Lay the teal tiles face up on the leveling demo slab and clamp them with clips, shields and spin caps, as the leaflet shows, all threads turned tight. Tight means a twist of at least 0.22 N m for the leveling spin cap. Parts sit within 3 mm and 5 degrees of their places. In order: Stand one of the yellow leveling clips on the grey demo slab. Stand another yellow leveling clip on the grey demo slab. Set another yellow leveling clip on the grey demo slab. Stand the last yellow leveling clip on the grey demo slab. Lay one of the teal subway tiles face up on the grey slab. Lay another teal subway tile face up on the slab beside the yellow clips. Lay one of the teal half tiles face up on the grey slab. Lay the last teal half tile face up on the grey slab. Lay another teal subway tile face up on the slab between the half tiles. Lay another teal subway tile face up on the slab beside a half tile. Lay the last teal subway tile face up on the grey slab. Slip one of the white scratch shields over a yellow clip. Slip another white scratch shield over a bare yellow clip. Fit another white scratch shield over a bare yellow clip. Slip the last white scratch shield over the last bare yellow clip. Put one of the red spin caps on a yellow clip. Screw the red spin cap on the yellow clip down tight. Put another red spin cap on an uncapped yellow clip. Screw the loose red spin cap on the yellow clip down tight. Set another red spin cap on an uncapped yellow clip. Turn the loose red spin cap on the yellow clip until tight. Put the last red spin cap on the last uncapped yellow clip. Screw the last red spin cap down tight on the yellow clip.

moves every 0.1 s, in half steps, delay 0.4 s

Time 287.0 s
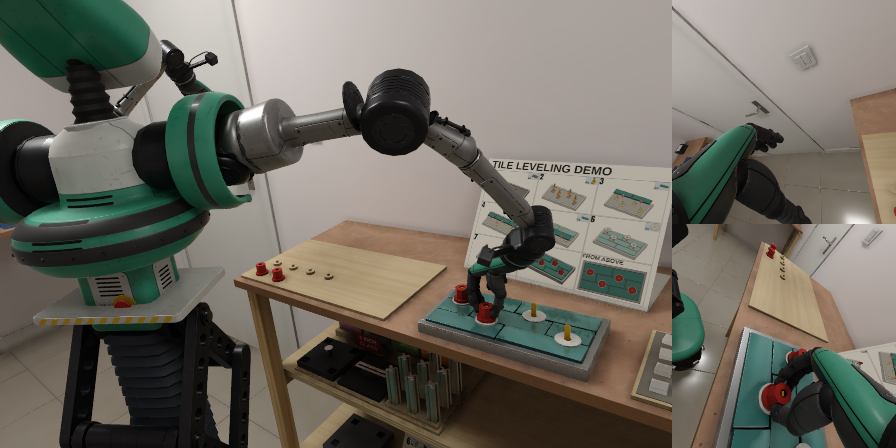C519 R562629452500600499462501593019t515530624i524565626m506563624r490542556l478541551e520523417 L407533585501600500481500402096t515512623i521394624m504394625r487393622l472396602e338534535

R500502498500614500500t504515496m500496499
R498502498498612500500e438574404
R496502499500606500500t504518495i497488496m500496498
R500502500500570498500t505529489i497482494m500490495r500500501l501500501
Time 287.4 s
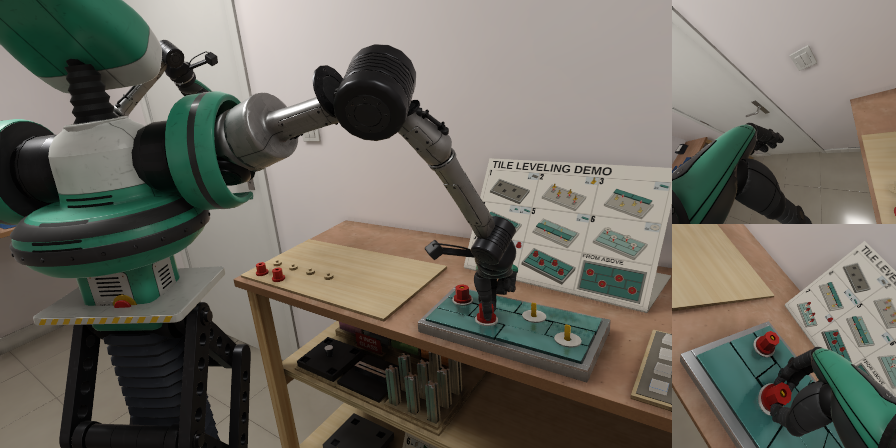C519 R562629451501600500541499591019t515530624i525565626m506562625r490543556l478542551e513515405 L407533585501600500481500402096t515512623i521394624m504394625r487393622l472396602e338534535

Rt506535484i496478492m499486493
Rt507535484
R504502501498498500500i496477491m499485493r500500499l500500499
Rt508535484
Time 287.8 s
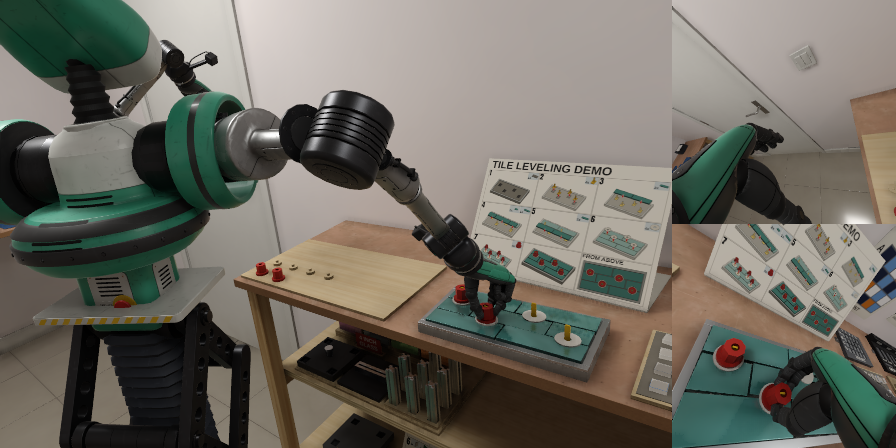C519 R561630451500600500593500538019t514530624i524565626m506563625r490543556l478542551e502526388 L407533585501600500481500402096t515512623i521394624m504394625r487393622l472396602e338534535

R504502499t509535484
R504502499500502498500
R502502500498522498500
R502502502498544500500
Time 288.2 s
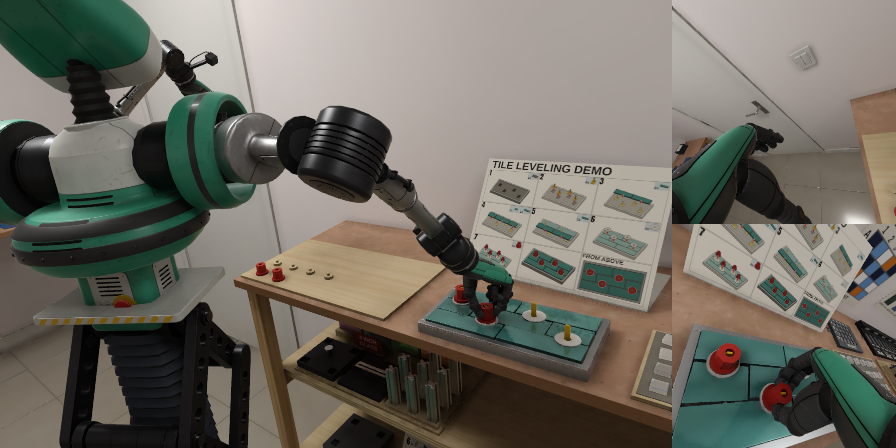C519 R561630451500600500595500532017t513531624i525565626m505562624r490543556l478542551e500530387 L407533585501600500481500402096t515512623i521394624m504394625r487393622l472396602e338534535

R502502502498556500500
R502502502500560498500
R502502500500560498500
R502502500498560500500
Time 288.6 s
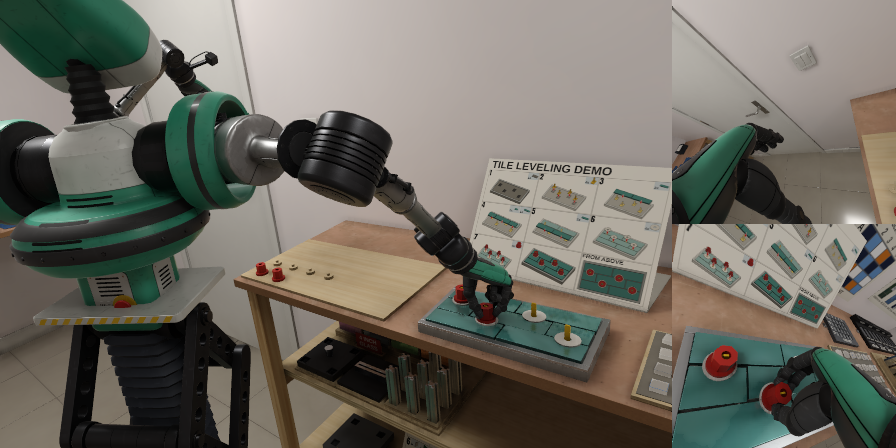C519 R560630451500600499597500522017t514531624i526564626m505562624r490543556l478542551e500531387 L407533585501600500481500402096t515512623i521394624m504394625r487393622l472396602e338534535

R502502500498560500500t513535484i494478491
R502502500498556500500
R502502498498538500500
Rt516535483m500484493
